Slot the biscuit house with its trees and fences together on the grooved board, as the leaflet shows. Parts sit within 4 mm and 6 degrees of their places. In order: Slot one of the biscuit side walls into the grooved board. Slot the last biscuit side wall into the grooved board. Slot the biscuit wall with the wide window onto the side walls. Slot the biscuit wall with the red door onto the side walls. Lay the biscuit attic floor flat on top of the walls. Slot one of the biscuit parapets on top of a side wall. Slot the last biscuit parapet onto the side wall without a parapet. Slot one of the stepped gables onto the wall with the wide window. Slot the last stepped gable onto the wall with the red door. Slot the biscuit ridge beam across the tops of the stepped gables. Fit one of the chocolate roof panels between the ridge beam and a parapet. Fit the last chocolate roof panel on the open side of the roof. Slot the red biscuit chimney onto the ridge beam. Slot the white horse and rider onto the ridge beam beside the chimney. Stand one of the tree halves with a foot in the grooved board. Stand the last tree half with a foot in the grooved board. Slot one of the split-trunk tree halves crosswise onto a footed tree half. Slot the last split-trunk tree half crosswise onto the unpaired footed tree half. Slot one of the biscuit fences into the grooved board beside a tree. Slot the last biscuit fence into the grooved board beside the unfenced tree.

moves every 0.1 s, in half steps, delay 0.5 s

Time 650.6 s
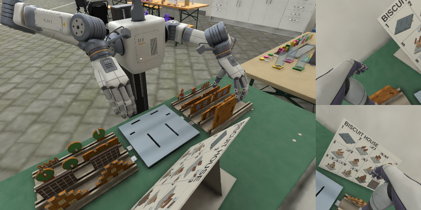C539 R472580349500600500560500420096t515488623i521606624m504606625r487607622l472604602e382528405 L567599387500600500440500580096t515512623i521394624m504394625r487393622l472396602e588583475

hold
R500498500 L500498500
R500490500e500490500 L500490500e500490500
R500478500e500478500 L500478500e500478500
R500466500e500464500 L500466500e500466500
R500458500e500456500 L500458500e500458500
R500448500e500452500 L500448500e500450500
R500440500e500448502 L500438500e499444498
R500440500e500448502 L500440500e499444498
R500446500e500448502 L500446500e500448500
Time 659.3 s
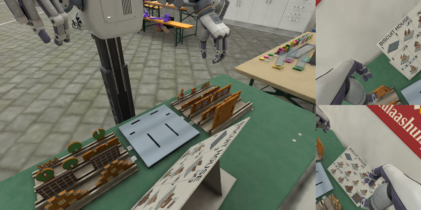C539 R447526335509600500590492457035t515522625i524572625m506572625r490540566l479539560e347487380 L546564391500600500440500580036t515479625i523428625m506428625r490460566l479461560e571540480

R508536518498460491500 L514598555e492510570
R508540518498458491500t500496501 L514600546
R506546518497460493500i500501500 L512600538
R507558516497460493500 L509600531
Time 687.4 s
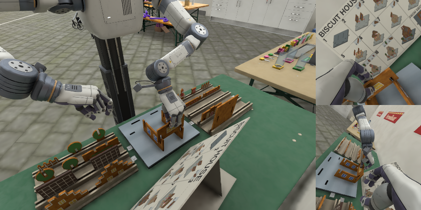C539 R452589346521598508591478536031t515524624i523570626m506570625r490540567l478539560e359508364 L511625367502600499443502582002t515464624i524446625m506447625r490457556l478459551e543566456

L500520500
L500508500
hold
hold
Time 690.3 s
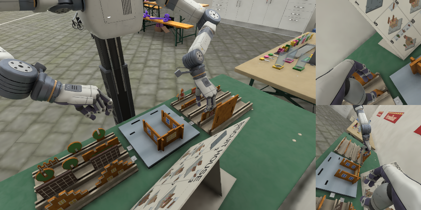C539 R452589346521598508591478536031t515524624i523570626m506570625r490540567l478539560e359508364 L552627398501600500441500581031t515476624i524430625m506430625r490459566l478460559e567557491

hold
hold
hold
L500518500t501495500i500505500m500505500
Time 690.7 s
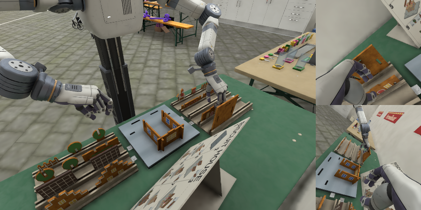C539 R452589346521598508591478536031t515524624i523570626m506570625r490540567l478539560e359507364 L564629408500600500440500580031t514476624i524430625m506430625r490459566l478460559e570552503

L500534498
L499544498500498500500i500505500m500505500
L499536498t500496500i500505500m500505500
L500524500i500505500m500505500
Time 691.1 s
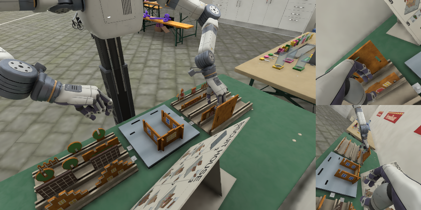C539 R451589346521598508591478536031t515524624i523570626m506570625r490540567l478539560e359507364 L565633408500600500441500580031t514476624i524430625m506430625r490459566l478460559e569553504

L500512502t500496500i500505500m500505500
L500504500t500496500i500505500m500505500
Lt500496500i500505500m500505500
Lt500496500i500506500m500505500
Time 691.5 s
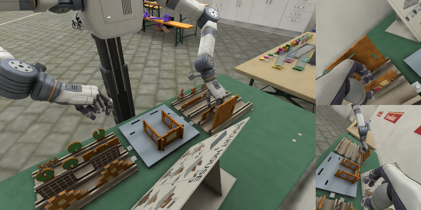C539 R452589346521598508591478536031t515524624i523570626m506570625r490540567l478539560e359507364 L565639408500600500440500580021t515471624i524436625m506435625r490459566l478460559e568556503

Lt500496500i500506500m500505500
Lt500499500
Lt500493498i499503498m500502498r500500499
Lt501486495i498505497m500505496r500500497l501500498
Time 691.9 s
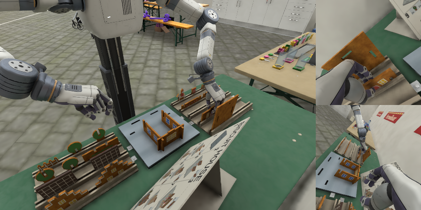C539 R452589346521598508591478536031t515524624i523570626m506570625r490540567l478539560e359507364 L565641408500600500440500580009t515467624i524442626m506442626r490459566l478460559e567558502

Lt502482493i497507496m500506496
L500498500r500500497l501499497
L500492500i498509497m499508497r500500497
L500474500l500500498
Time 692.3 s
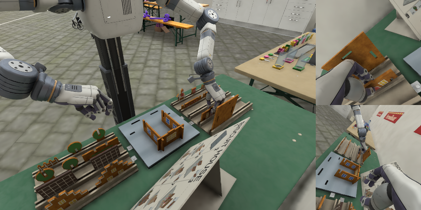C539 R451589346521598508591478536031t515524624i523570626m506570625r490540567l478539560e359507364 L565641408500600500440500580004t515466625i525447626m506446626r490459566l478460559e567558502

L500456500m499508496r500500497l500500498
L498436500
L492424500r500500497l500499498e519462508
L471416493
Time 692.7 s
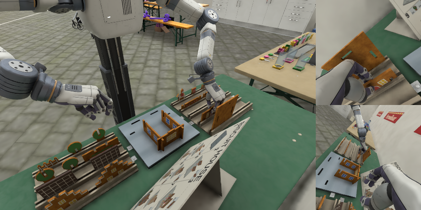C539 R452589346521598508591478536031t515524624i523570626m506570625r490540567l478539560e359507364 L565641408500600500440500580002t515463624i523446625m507446625r490459562l479460556e567558502

L446420487r500499498l500499498
L415438478
L397460474
L387478473r499499499l500500499e485526443
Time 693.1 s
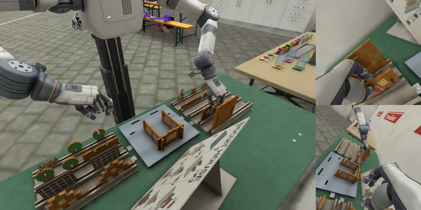C539 R452589346521598508591478536031t515524624i523570626m506570625r490540567l478539560e359507364 L565632408500600500440501580002t515463624i524446626m506446625r490460559l479460554e569555504

L385484473e478530435
L383488472e472532428
L383490472500500502500e466536426
L383488472e459536422
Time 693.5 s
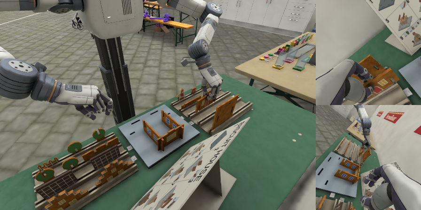C539 R452589346521598508591478536031t515524624i523570626m506570625r490540567l478539560e359507364 L554619405500600500440501580002t515463624i524446626m506446625r491459557l478458552e571551502

L383486472e453536421
L383486472e446534417
L385490473e439532418
L391496472498502500500e436530423
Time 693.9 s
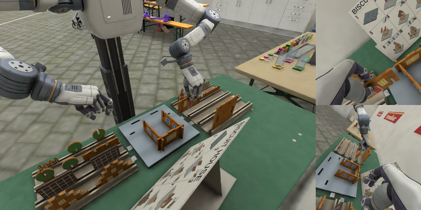C539 R452589346521598508591478536031t515524624i523570626m506570625r490540567l478539560e359507364 L535616401500600500440500580002t515463624i524446626m506446625r490458556l478458551e567556490

L401506477e435528435
L432522484e451524462
L467532492e471518485
L492526498e490510500
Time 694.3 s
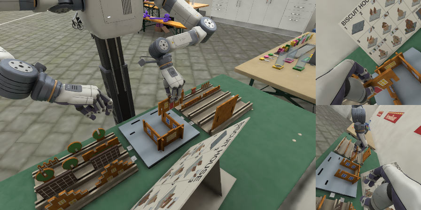C539 R452589346521598508591478536031t515524624i523570626m506570625r490540567l478539560e359507364 L510613395499600499440500580002t515463624i524446626m506446625r490458556l478458551e558563475

hold
hold
hold
L500502500
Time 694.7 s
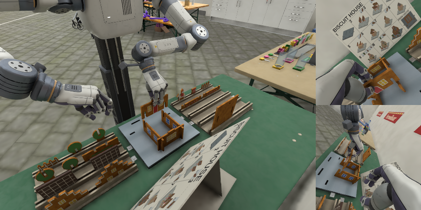C539 R451589346521598508591478536031t515524624i523570626m506570625r490540567l478539560e359507364 L493615391500600498440501580002t515463624i524446626m506446625r490458556l478458551e546568463

L500506500498500500500
L500512502495500497500
L500518502495500497500
L500518502497500497500
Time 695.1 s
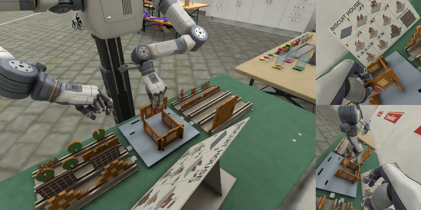C539 R452589346521598508591478536031t515524624i523570626m506570625r490540567l478539560e359507364 L493618391500600498440501580002t515463624i524446626m506446625r490458556l478458551e545570463

L500522500
L500534500
L500546500
L500552500e490514506
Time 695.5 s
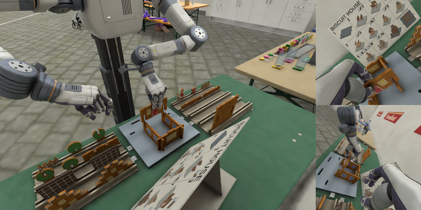C539 R452589346521598508591478536031t515524624i523570626m506570625r490540567l478539560e359507364 L493619391501600496441503580002t515463624i524446626m506446625r490458556l478458551e545570463

L500554500e491512504
L500554500e488512505
L500548502e488514507
L498542500e488512505
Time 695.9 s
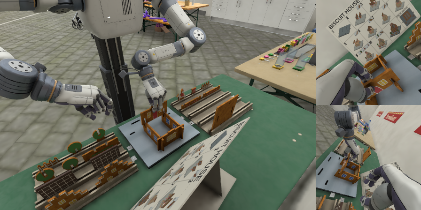C539 R451589346521598508591478536031t515524624i523570626m506570625r490540567l478539560e359507364 L493625391502600496441504580002t515463624i524446626m506446625r490458556l478458551e544572464

L498530500
L500516500
hold
hold
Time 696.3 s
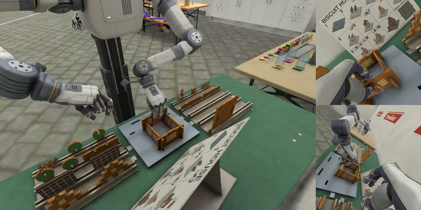C539 R452589346521598508591478536031t515524624i523570626m506570625r490540567l478539560e359508364 L493634391502600496441504580002t515463624i524446626m506446625r490458556l478458551e542575466

hold
Lt501492498i499505499m500503499
L500502502t501500500i500501500m500501500
Lt500502500i500498500m500498500
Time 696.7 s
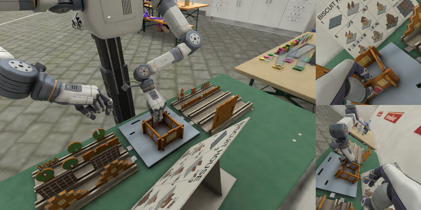C539 R451589346521598508591478536031t515524624i523570626m506570625r490540567l478539560e359507364 L493639391502600495441505580002t515463624i524447626m506446625r490458556l478458551e540576466

Lt500504500i500495500m500496500
Lt500510500i500486499m500487500r500501502l500501501
L500496500t500513500i500484499m500485500l501503503
L500476500t500508500i500489499m500489500r500501506l501502505
L502454500i500496500m500496500r500501504l500501503
L508432500l500500502
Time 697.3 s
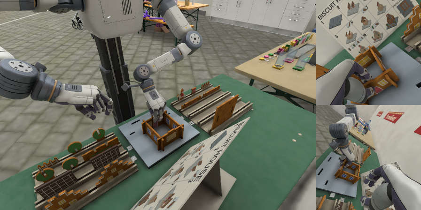C539 R451589346521598508591478536031t515524624i523570626m506570625r490540567l478539560e359507364 L493639391502600495441505580005t516465624i524446626m506446625r490458556l478458551e540577466

L520424501t500499500r500500502l500500502e530470495
L555430501r500500502e549460510
L590446503r500500502l501500502e565452530
L616460503502500500500r500500502l501500502e571450548
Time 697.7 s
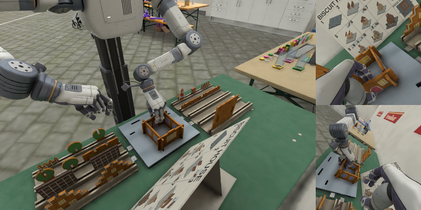C539 R452589346521598508591478536031t515524624i523570626m506570625r490540567l478539560e359507364 L493638391501600496441504580031t515477624i524430625m507431625r490459559l479461554e541576466

L622468504r500500502e567450555
L624470505502500500500r500500502e562450558
L622472506502500500500l500500501e556450558
L622470504502500500500e549450555
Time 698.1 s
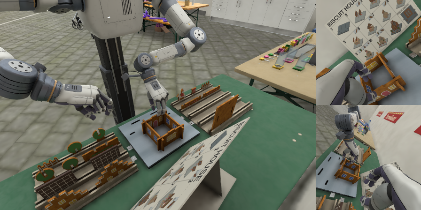C539 R451589346521598508591478536031t515524624i523570626m506570625r490540567l478539560e359508364 L495627391502600495441505580031t515477624i524430625m507430625r490460563l478461557e546571466

L622472504504500501500e543450553
L624470505e538452550
L626470505502498500500e532454547
L622472504e527458543
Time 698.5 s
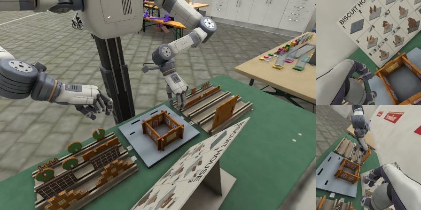C539 R452589346521598508591478536031t515524624i523570626m506570625r490540567l478539560e359507364 L519618392501600496441504580031t515476624i524430625m507430625r490460565l479461559e559562476

L620472504502500500500
L618476505502500500500
L610484503
L577508504
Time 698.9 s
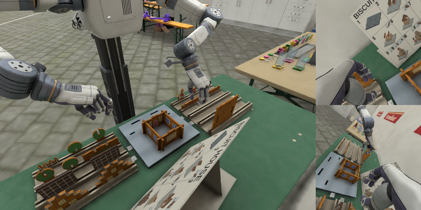C539 R451589346521598508591478536031t515524624i523570626m506570625r490540567l478539560e359507364 L542613393501600499441502580031t515476624i524430625m507430625r490460566l478461560e568552486

L543526502500500500500
L514526501
hold
L498502500500500500500
